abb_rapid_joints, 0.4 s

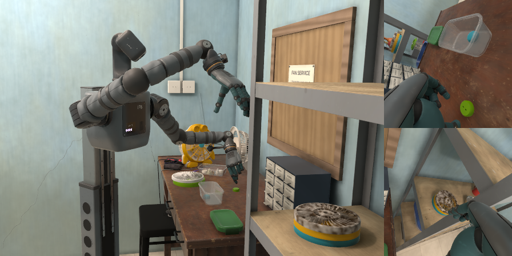R joints 115 5 -77 67 -106 96 -120, 513 41 1201, 0 0 -100, 100 0 0, 96, tips 15 -12 123, 21 106 124, 4 106 125, -13 107 122, -28 104 102. L joints -17 48 45 67 86 -88 -118, 286 521 808, 31 15 -94, -43 90 0, 27, tips 15 -18 124, 15 -76 125, 6 -44 74, -10 -40 66, -22 -39 60. Torso joints 736. Camera 1054 -960 1328, -56 81 -16, 82 57 1
T_ROB_R: MoveAbsJ [114.7,4.7,-76.8,67.0,-106.1,96.1,-120.0], vmax, fine, tool0;
T_ROB_R: g_MoveTo 96.0;
T_ROB_R: Set_thumb [14.9,-12.0,123.1];
T_ROB_R: Set_index [21.1,105.6,124.2];
T_ROB_R: Set_middle [3.9,106.3,125.3];
T_ROB_R: Set_ring [-12.6,106.7,121.6];
T_ROB_R: Set_little [-28.2,104.3,102.2];
T_ROB_L: MoveAbsJ [-16.8,47.6,44.8,66.9,86.4,-88.0,-118.2], vmax, fine, tool0;
T_ROB_L: g_MoveTo 26.8;
T_ROB_L: Set_thumb [15.0,-18.1,124.0];
T_ROB_L: Set_index [15.2,-75.9,125.3];
T_ROB_L: Set_middle [6.4,-43.9,74.1];
T_ROB_L: Set_ring [-9.7,-40.2,65.8];
T_ROB_L: Set_little [-21.7,-39.3,59.6];
Set_torso [735.9];

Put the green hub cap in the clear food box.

T_ROB_R: MoveAbsJ [114.7,4.6,-76.8,66.9,-106.1,96.0,-120.0], vmax, fine, tool0;
T_ROB_L: MoveAbsJ [-15.6,47.0,43.2,64.7,85.8,-86.8,-120.1], vmax, fine, tool0;
T_ROB_L: g_MoveTo 30.4;
T_ROB_L: Set_thumb [15.0,-15.1,124.0];
T_ROB_L: Set_index [15.2,-77.9,125.3];
T_ROB_L: Set_middle [6.4,-43.9,74.3];
T_ROB_L: Set_ring [-9.7,-40.4,65.8];
T_ROB_L: Set_little [-21.5,-39.3,59.7];
